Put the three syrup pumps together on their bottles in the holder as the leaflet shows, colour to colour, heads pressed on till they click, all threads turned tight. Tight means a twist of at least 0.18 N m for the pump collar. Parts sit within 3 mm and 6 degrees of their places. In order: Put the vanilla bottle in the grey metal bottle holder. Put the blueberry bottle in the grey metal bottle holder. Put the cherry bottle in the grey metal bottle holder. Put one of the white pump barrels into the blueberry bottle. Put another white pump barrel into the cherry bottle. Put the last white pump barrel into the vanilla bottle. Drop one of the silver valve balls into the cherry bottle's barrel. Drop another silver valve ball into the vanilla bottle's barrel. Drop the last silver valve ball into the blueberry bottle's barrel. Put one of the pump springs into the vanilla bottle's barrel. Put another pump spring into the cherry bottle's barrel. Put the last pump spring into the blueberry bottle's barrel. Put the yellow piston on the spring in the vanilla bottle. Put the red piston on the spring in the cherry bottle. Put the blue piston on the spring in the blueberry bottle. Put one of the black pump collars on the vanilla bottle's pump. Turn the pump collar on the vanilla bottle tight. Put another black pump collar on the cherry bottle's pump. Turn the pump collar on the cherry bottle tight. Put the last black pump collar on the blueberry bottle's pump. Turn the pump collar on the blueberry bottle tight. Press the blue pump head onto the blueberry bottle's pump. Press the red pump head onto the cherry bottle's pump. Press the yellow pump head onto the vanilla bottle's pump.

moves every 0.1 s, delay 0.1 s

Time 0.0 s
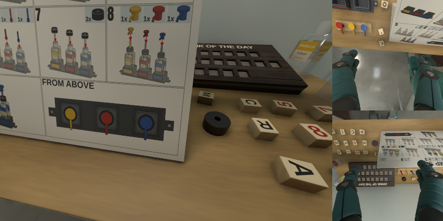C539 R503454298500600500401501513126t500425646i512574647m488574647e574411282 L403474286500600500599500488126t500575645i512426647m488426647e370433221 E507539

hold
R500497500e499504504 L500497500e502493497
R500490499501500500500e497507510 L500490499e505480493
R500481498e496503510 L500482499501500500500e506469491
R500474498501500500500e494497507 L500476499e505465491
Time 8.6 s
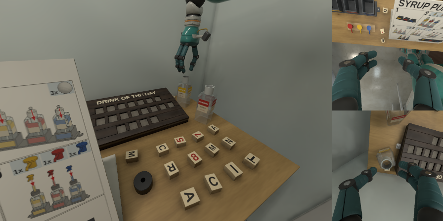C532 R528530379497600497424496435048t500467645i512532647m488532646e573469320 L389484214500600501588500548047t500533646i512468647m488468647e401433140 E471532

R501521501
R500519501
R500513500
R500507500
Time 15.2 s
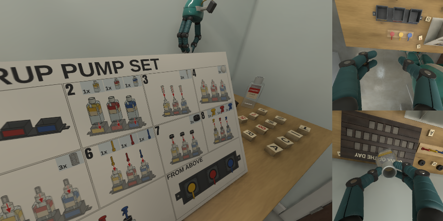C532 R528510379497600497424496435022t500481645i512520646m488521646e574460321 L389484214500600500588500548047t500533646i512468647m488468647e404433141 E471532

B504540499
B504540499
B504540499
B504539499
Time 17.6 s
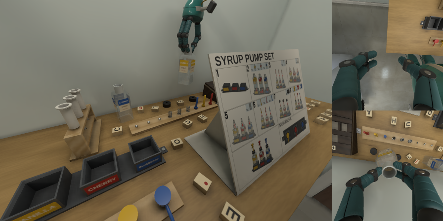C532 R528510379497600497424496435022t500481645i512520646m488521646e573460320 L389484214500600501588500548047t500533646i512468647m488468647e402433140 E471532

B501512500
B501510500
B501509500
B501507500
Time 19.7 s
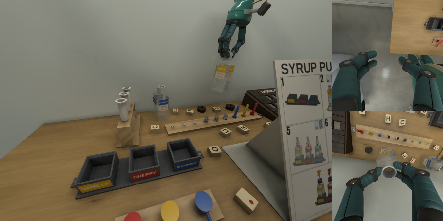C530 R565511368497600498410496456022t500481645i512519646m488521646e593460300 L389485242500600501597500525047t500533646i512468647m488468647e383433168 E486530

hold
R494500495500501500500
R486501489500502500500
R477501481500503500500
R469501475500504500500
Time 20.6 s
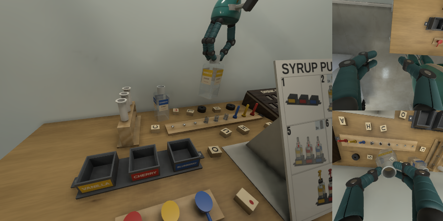C530 R544512352497600499407497464022t500481645i512519646m488521646e597461298 L389485242500600501597500525047t500533646i512468647m488468647e383433168 E486530

R460501468499505500500
R460502467499505500500
R460502468499505500500
R461502468499505501500
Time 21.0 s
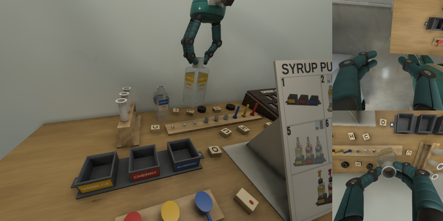C530 R527513338497600499404497472022t500481645i512519646m488521646e593460300 L389485242500600500597500525047t500533646i512468647m488468647e383433168 E486530

R460502468500505501500e479498506
R460502468500505500500e476497507
R460502468499505500500e473499507
R461503468499505500500e470501506
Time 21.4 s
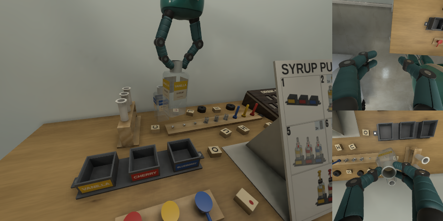C530 R509514324497600499402497479022t500481645i512519646m488521646e584460303 L389485242500600500597500525047t500533646i512468647m488468647e383433168 E486530

R461500468500505500500e468498504
R461502468500505500500e466499504
R460504468499505501500e464501503
R460504468499505501500
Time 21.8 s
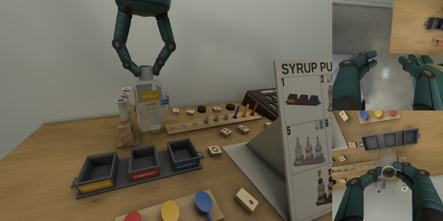C530 R491515310497600500401497486022t500481645i512519646m488521646e569460305 L389485242500600500597500525047t500533646i512468647m488468647e383433168 E486530

R461506468500505500500
R462510469500505500500
R463513471500504500500
R467515474500504501500
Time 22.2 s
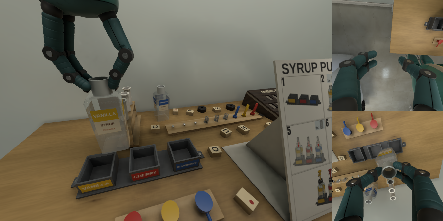C530 R474518296497600500400497494022t500481645i512519646m488521646e552461304 L389485242500600501597500525047t500533646i512468647m488468647e383433168 E486530

R477517481500503501500
R488517490500502500500
R495511496
R499504500500501501500
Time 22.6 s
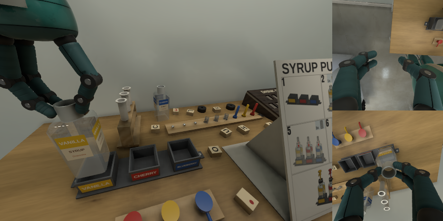C530 R465525289497600500400497498022t500481645i512519646m488521646e540465302 L389485242500600501597500525047t500533646i512468647m488468647e383433168 E486530

hold
hold
R500500500
hold
R500501500
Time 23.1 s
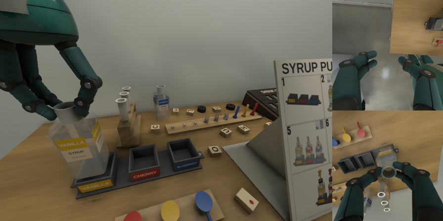C530 R465526289496600500400496499022t500481645i512519646m488521646e540466302 L389485242500600501597500525047t500533646i512468647m488468647e383433168 E486530

R500506501501501499500
R500513502501501498500
R500519502501501499500e497506499
R500523501
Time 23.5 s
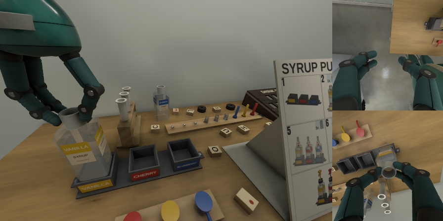C530 R465530289498600501400498500022t500481645i512519646m488521646e539467302 L389485242500600501597500525047t500533646i512468647m488468647e383433168 E486530

R500519500
R500513500
R500507500
R500503500
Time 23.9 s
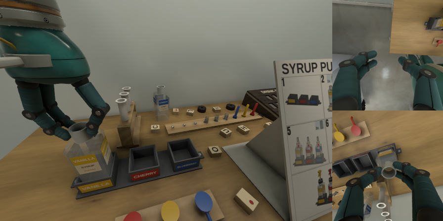C530 R465538289498600501400498500022t500481645i512519646m488521646e539471302 L389485242500600501597500525047t500533646i512468647m488468647e383433168 E486530

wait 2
R500500500t500508497i500494498m500494498
Rt500501500i500499500m500499500
Rt500498500i500501500m500502500
Rt500497500i500503500m500503500
Rt500497500i500504500m500504500
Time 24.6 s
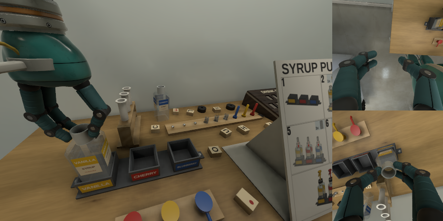C530 R465538289497600501400497500025t500479646i512520646m488522646e539471302 L389485242500600501597500525047t500533646i512468647m488468647e383433168 E486530

Rt500491500i500509500m500508500
Rt500490500i500510500m500509500
Rm500506500
hold
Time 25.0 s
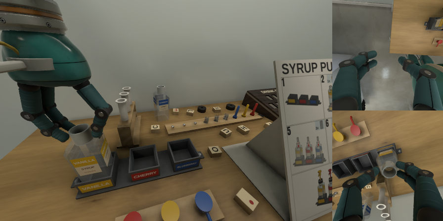C530 R465538289497600501400497500040t500471646i512528646m488529646e539471302 L389485242500600501597500525047t500533646i512468647m488468647e383433168 E486530

Rt500498500
hold
hold
R500496500
R500488500
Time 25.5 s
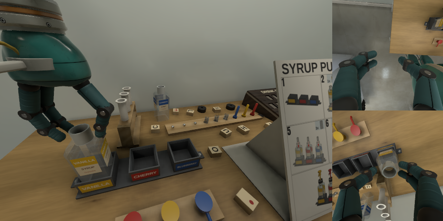C530 R465538289497600501400497500048t500467646i512532646m488532646e539471302 L389485242500600501597500525047t500533646i512468647m488468647e383433168 E486530

R502479505
R507474513500502500500
R514478526500504500500
R519488537499504500500
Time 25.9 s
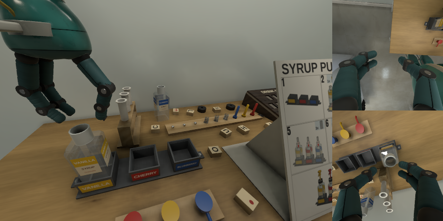C530 R467529293497600502400497502048t500467646i512532646m488532646e541467302 L389485242500600501597500525047t500533646i512468647m488468647e383433168 E486530

R522495544499504500500
R523498546500505500500e523497504
R524499546500505500500e521497503
R523498546500504500500e518499502
